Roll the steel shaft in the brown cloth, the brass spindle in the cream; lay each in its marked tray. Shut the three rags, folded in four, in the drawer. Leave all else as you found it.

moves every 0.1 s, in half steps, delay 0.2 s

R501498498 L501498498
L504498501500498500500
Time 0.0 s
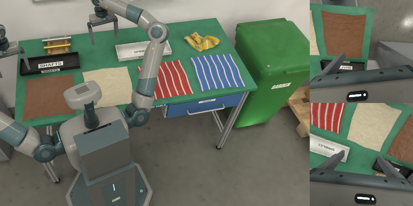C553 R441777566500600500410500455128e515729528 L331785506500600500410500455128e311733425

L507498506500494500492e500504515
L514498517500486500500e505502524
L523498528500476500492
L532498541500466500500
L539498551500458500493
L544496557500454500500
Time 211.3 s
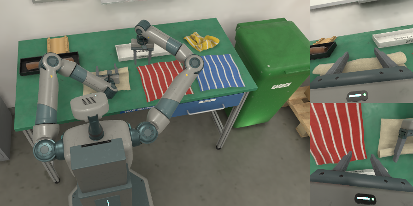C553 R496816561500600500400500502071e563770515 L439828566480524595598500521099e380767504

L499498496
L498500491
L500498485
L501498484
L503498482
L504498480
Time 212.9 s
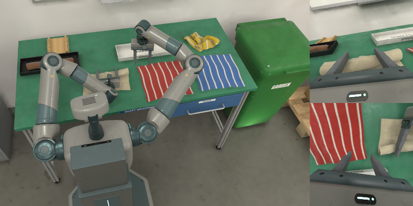C553 R496816561500600500400500502071e563770515 L440827557481524595598500519099e382766504

L502496480500502500500
L502496480
L502496480
L502496480
L503498482
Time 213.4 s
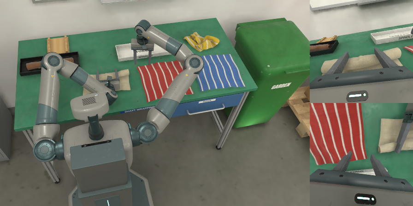C553 R496816561500600500400500502071e563770515 L441827554482525595598500518099e383765504

L503498484
L502498486
hold
hold
hold
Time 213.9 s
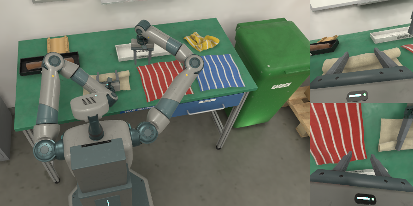C553 R496816561500600500400500502071e563770515 L442827551482525595598500518099e384765504

hold
hold
hold
L499494498e503490497
L499490498e507480492
L499484498e509466484
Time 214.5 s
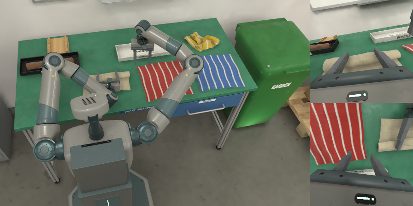C553 R496816561500600500400500502071e563770515 L442827550482525595598500518099e384765504

L499478498e508462479
L496476505e504460478
L493480517e502462478
L489490536e499466481
L488500555e493482490
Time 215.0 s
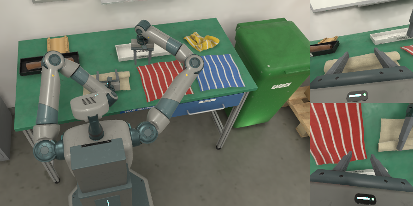C553 R496816561500600500400500502071e563770515 L442824551482524595598500518099e385759501

L484506568e484500499
L485510573e479514508
L484510562e478518510
L488508547e485516508
L492504527
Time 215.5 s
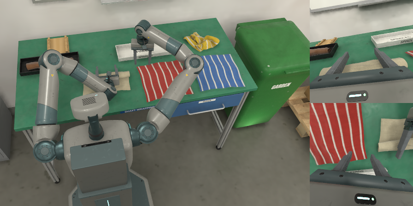C553 R496816561500600500400500502071e563770515 L440824561482525595598500518099e384756499

R499496498
hold
hold
hold
L499502498
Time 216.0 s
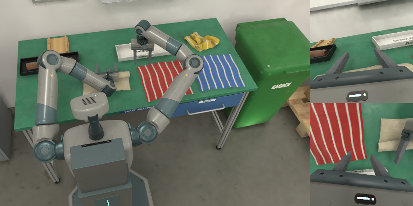C553 R496816561500600500400500502071e563770515 L438825567482525595598500518099e382758500

L499504496
L499510496
L500512494
L500516494
L500516492
L500516494
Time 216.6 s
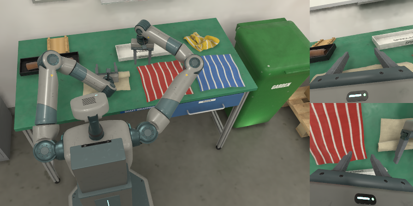C553 R495816561500600500400500502071e563770515 L438827567482525595598500518099e382759501

L500512494
hold
hold
hold
hold
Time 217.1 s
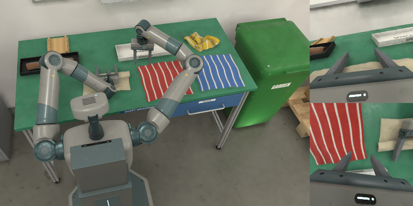C553 R495816561500600500400500502071e563770515 L438830566482525595598500518099e383761502

hold
L499500498
R499498498
hold
L499500498
hold
L500500494
L499498489
L501498484
L502496480
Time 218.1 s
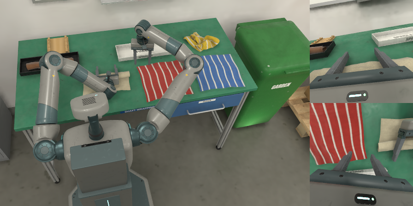C553 R495816561500600500400500502071e563770515 L438830566482525595598500518099e383761502

L502496478
L502494478
L503496476
L503496476
L503496474
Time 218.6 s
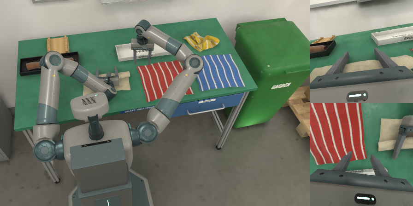C553 R495816561500600500400500502071e563770515 L439830563482524595598500518099e384761502

L503494474
L504494472
L505494470
L503494470
L503496470
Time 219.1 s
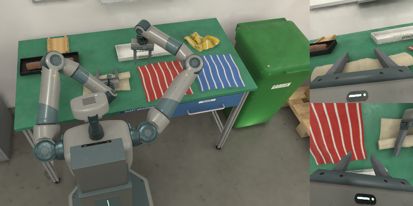C553 R495816561500600500400500502071e563770515 L440829558482525595598500518099e385760502

L502494471
L505496470500502500500
L505496470
L503494470
L503494470
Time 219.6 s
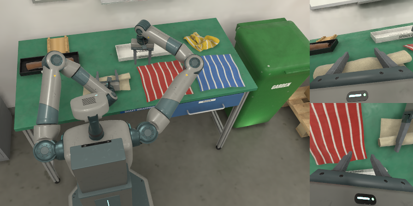C553 R495816561500600500400500502071e563770515 L441829553483525595598500518099e387760501

L503494470
L505494470
L504494472
L504494472
L504494472
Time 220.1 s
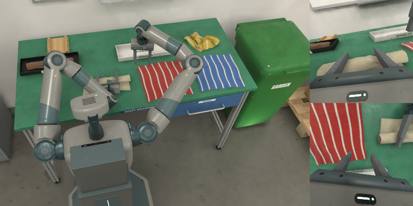C553 R495816561500600500400500502071e563770515 L442828547483525595598500517099e388760501

L502494471
L504496472
L502494473
L503494476
L503496476
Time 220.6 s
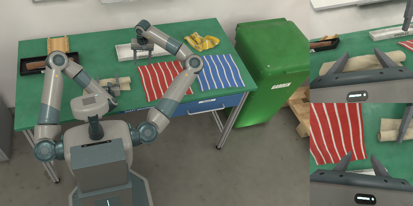C553 R495816561500600500400500502071e563770515 L443827542483525595599500517099e391759501

L503496476
L502496478
L502496478
L501496482
hold
